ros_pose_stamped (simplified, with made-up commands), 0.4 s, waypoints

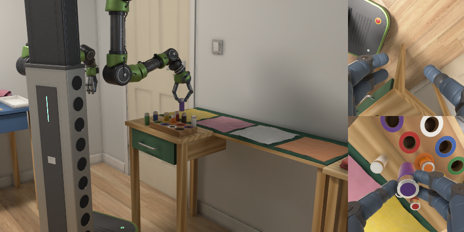R 418 -359 942, 0 0 -100, -57 82 0, 18, tips 0 -17 145, 12 18 147, -12 17 147. L 360 200 953, 0 0 -100, 94 34 0, 45, tips 0 32 146, 12 -30 147, -12 -30 147. Base. Camera -1338 -1252 1337, 86 46 -24, 47 -88 0
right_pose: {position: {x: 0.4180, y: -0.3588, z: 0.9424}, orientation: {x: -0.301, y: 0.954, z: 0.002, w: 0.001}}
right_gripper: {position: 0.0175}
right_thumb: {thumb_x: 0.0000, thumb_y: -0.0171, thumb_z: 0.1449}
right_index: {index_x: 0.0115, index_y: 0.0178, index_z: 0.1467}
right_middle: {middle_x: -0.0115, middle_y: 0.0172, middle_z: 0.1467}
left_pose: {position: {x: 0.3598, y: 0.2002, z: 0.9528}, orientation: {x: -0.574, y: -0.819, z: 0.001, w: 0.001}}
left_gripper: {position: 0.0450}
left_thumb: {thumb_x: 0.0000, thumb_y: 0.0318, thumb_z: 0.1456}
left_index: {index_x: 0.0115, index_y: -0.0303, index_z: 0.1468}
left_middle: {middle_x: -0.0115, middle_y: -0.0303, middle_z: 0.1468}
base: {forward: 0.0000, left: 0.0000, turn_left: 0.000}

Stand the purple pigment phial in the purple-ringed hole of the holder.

right_pose: {position: {x: 0.3730, y: -0.4126, z: 0.9391}, orientation: {x: -0.301, y: 0.954, z: 0.000, w: 0.000}}
right_gripper: {position: 0.0031}
right_thumb: {thumb_x: 0.0000, thumb_y: -0.0060, thumb_z: 0.1409}
right_index: {index_x: 0.0115, index_y: 0.0078, index_z: 0.1435}
right_middle: {middle_x: -0.0115, middle_y: 0.0063, middle_z: 0.1427}
left_pose: {position: {x: 0.3598, y: 0.2003, z: 0.9528}, orientation: {x: -0.574, y: -0.819, z: 0.000, w: 0.001}}
left_gripper: {position: 0.0457}
left_thumb: {thumb_x: 0.0000, thumb_y: 0.0322, thumb_z: 0.1460}
left_index: {index_x: 0.0115, index_y: -0.0307, index_z: 0.1468}
left_middle: {middle_x: -0.0115, middle_y: -0.0307, middle_z: 0.1468}
